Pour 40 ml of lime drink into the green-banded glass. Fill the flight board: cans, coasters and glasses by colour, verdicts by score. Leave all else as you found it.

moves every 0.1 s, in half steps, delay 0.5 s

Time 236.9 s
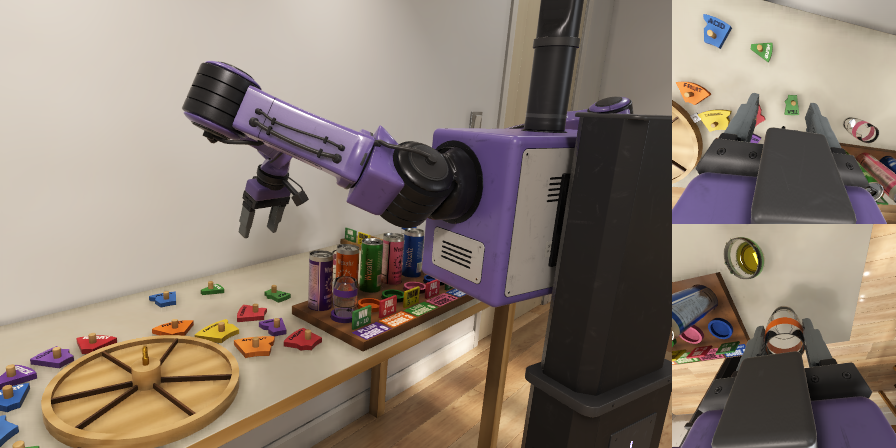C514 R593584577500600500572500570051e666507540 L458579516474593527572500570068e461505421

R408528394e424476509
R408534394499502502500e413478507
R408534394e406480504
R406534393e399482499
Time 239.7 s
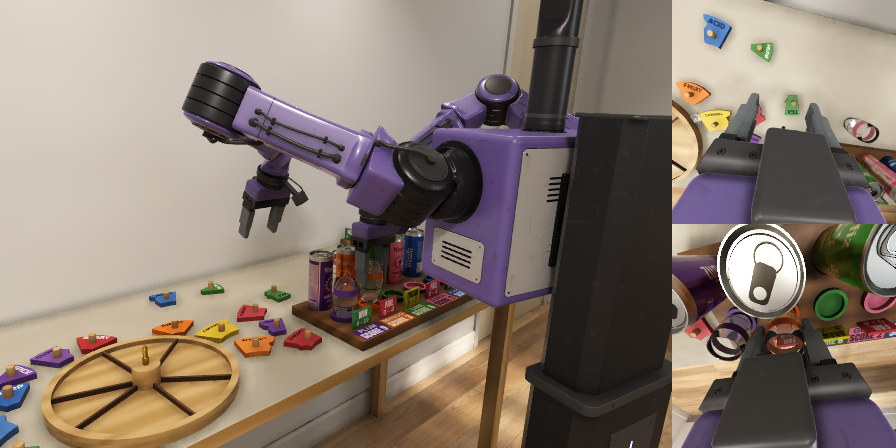C514 R524599498500600500572500569051e590500524 L458579516474593527572500570068e461505421

hold
hold
R500500500500500500515
hold
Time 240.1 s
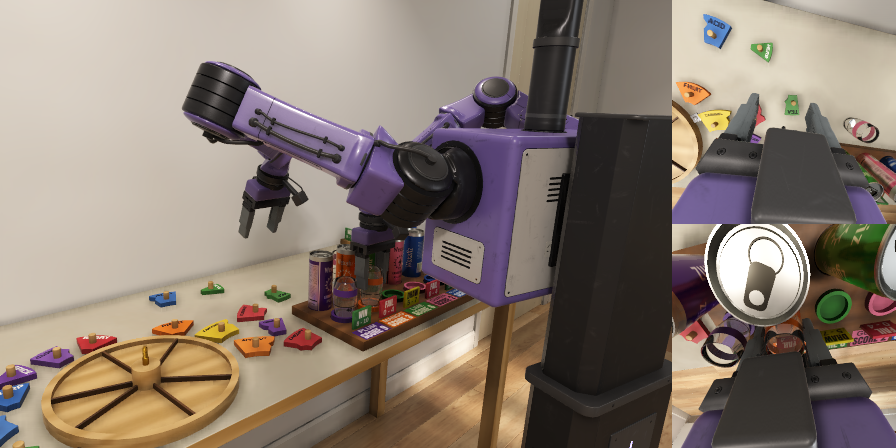C514 R524603498500600500572500569051e589501524 L458579516474593527572500570068e461505421

hold
hold
R500496500
R500476500
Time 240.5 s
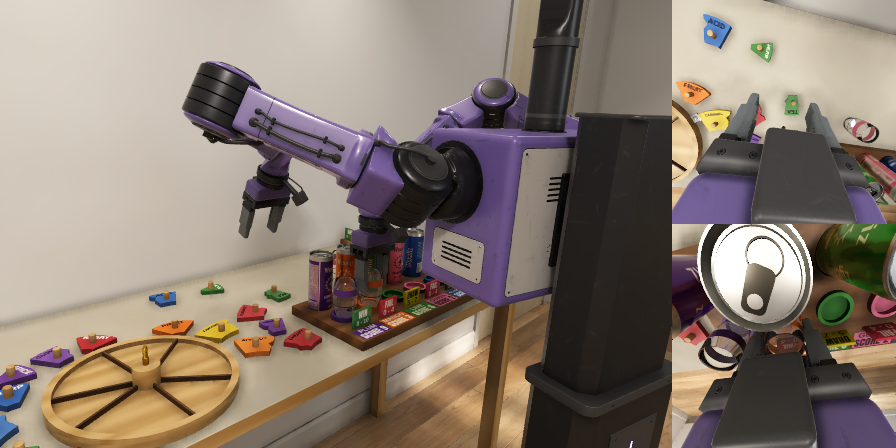C514 R524604498500600500572500569051e589502524 L458579516474593527572500570068e461505421

R502450501
R504418505e531462504
R510398517e545456509
R526404547e564460524
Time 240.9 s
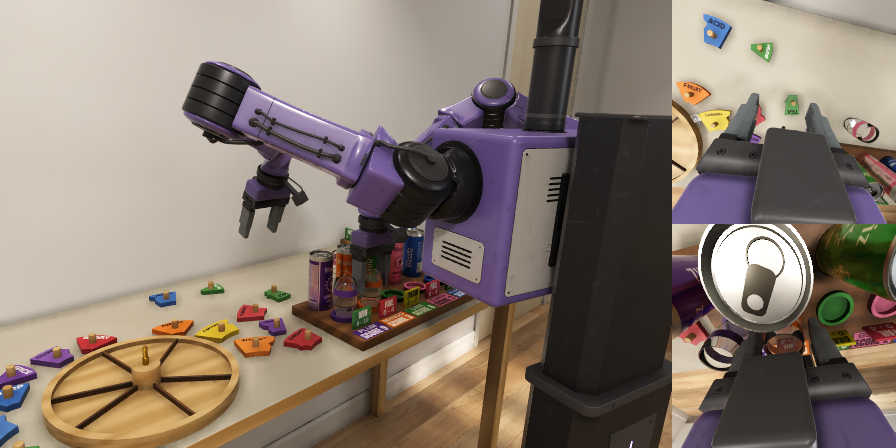C514 R524604498500600500572500569066e589502524 L458579516474593527572500570068e461505421

R543422580e577468535
R556452606e586482548
R563474620e588496552
R566490627e587506549
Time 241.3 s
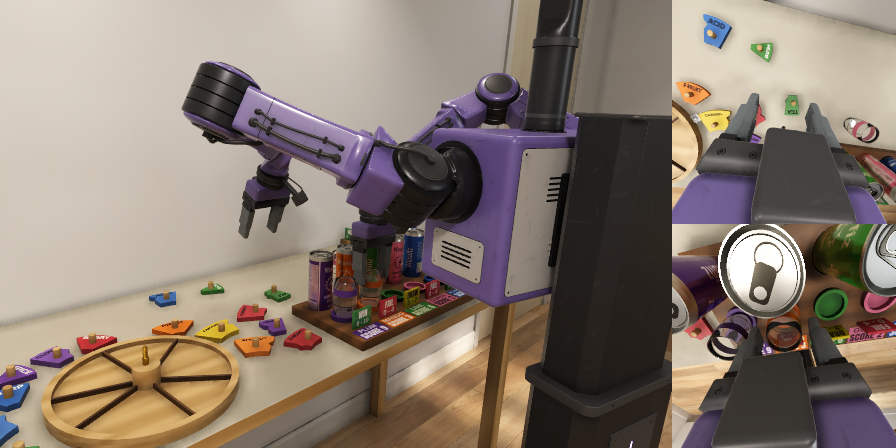C514 R524597498500600500572500569066e591498524 L458579516474593527572500570068e461505421

R568494628e586512544
R568494628e584516540
R569494626e580518535
R568496628e576520530
